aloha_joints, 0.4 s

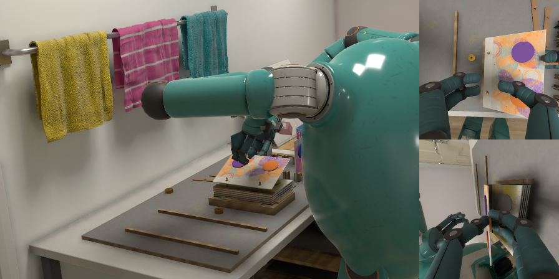R joints 96 44 -111 86 5 46 -116, 418 33 133, -31 83 -47, 18 -43 -88, 0, tips 0 -7 144, 12 7 146, -12 6 146. L joints 82 50 -70 139 -111 103 34, 332 126 151, 31 12 -94, 34 -94 -1, 26, tips 0 22 129, 12 -21 131, -12 -21 131. Torso joints 484. Base. Camera -927 1153 655, 78 -57 -26, -60 -80 -7
[1.425, 0.870, -1.220, 2.431, -1.937, 1.794, 0.589, 0.21, 0.000, 0.022, 0.129, 0.012, -0.021, 0.131, -0.012, -0.021, 0.131, 1.678, 0.776, -1.937, 1.503, 0.084, 0.804, -2.020, 0.00, 0.000, -0.007, 0.144, 0.012, 0.007, 0.146, -0.012, 0.006, 0.146, 0.484, 0.000, 0.000, 0.000]

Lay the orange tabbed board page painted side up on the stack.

[1.426, 0.871, -1.219, 2.432, -1.936, 1.795, 0.590, 0.21, 0.000, 0.022, 0.129, 0.012, -0.021, 0.131, -0.012, -0.021, 0.130, 1.676, 0.763, -1.956, 1.492, 0.107, 0.803, -2.048, 0.00, 0.000, 0.014, 0.131, 0.012, -0.011, 0.137, -0.012, -0.012, 0.136, 0.484, 0.000, 0.000, 0.000]
